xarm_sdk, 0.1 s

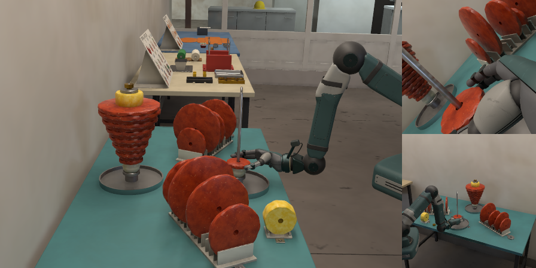R 466 432 84, 16 98 -12, 99 -16 -1, 79, tips 14 1 125, 21 95 125, 3 94 125. Base. Camera -697 1335 665, 80 -51 -31, -53 -85 2
arm.set_servo_cartesian([466.0, 432.0, 84.5, -173.9, -83.3, 74.5])
arm.set_gripper_position(696)
arm.move_thumb(13.7, 1.1, 124.6)
arm.move_index(21.2, 95.4, 125.4)
arm.move_middle(3.4, 93.9, 124.9)
base.move(0.0, 0.0, 0.0)

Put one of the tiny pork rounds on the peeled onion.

arm.set_servo_cartesian([465.9, 432.1, 85.0, -174.0, -83.3, 74.5])
arm.set_gripper_position(782)
arm.move_thumb(14.7, -4.7, 124.5)
arm.move_index(21.3, 98.4, 125.4)
arm.move_middle(4.5, 98.2, 125.0)
